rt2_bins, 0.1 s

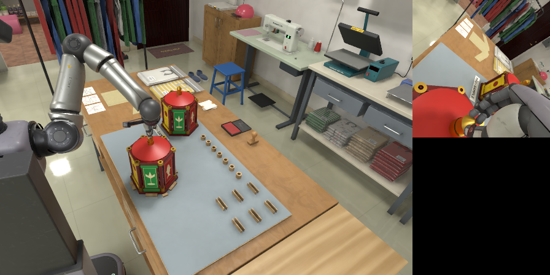R 166 -429 267, 0 -1 -100, 99 -10 0, 9, tips 13 27 105, 20 48 105, 5 49 105, -8 34 52. Base. Camera -678 -357 931, 73 -27 -63, -31 -95 5

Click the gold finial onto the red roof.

0 128 128 126 128 128 128 255 128 128 128 128 128 128 128 128 128 128 128 128 128 128 128
